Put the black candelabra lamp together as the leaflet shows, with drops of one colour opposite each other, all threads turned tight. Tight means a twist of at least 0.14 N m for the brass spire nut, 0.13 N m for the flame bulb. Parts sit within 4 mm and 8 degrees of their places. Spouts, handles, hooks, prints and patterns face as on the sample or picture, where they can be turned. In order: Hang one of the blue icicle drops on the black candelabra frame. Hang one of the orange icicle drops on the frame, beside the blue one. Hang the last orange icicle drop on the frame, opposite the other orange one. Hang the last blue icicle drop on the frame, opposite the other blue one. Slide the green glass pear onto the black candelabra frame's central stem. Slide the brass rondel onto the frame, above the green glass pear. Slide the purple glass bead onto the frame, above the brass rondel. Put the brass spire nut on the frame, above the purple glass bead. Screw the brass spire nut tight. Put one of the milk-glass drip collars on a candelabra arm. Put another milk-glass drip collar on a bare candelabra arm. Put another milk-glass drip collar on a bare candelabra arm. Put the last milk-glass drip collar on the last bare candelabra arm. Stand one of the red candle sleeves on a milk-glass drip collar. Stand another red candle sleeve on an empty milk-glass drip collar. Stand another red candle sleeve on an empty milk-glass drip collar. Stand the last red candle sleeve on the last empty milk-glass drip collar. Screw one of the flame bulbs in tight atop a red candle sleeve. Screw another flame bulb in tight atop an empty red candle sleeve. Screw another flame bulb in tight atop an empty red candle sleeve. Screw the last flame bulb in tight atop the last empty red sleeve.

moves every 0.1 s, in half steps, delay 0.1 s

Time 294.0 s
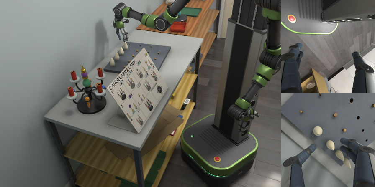C538 R452723701514597482559477423062t500460646i512539646m488539646e528673655 L651799539533592521577461550126t500575645i512426647m488426647e665688549

hold
R504500507
hold
hold
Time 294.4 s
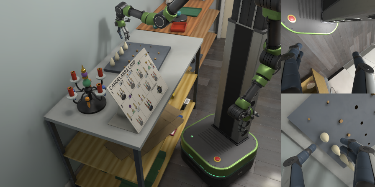C538 R454725710514597481559476423062t500460646i512539646m488539646e528671658 L652799539533592521577461550126t500575645i512426647m488426647e665688549

hold
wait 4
R503518495t500505500i500495500m500495500
R505540495
R505562495500502500500t500505500i500495500m500495500
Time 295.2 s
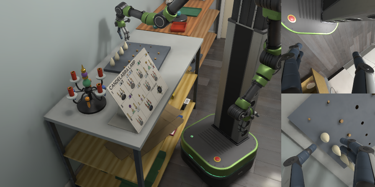C538 R454726710514597481559477423058t500462646i512537646m488537647e528671658 L652799539533592521577461550126t500575645i512426647m488426647e665688549

R503572497t500505500i500495500m500495500
R504570499t500505500i500495500m500495500
R504560499t500505500i500495500m500495500
R502544499t500505500i500495500m500495500
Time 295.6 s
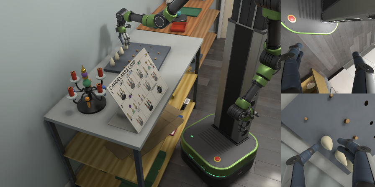C538 R454738709514597481559476422047t500468646i512532646m488531647e528671658 L651799539533592521577461550126t500575645i512426647m488426647e665688549

R502532499t500505500i500495500m500495500
Rt500505500i500495500m500495500
Rt500505500i500495500m500495500
Rt500505500i500495500m500495500
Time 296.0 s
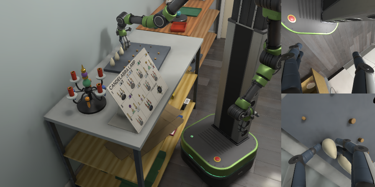C538 R454744710514597481558476422035t500474646i512526646m488526647e527670658 L652799539533592521577461550126t500575645i512426647m488426647e665688549

Rt500505500i500495500m500495500
Rt500503500i500495500m500495500
Rt500503499i500498500m500498500
Rt500509497i500495498m500495498
Rt500514495i500491497m500491497
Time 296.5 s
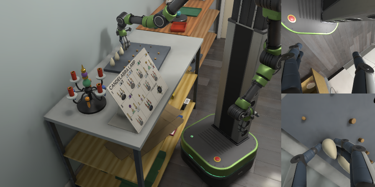C538 R454744710514597481559477422029t500476646i512523647m488522647e527670658 L652799539533592521577461550126t500575645i512426647m488426647e665688549

Rt500515494i500489496m500490496
Rt500514495m500489497
Ri500489497
hold
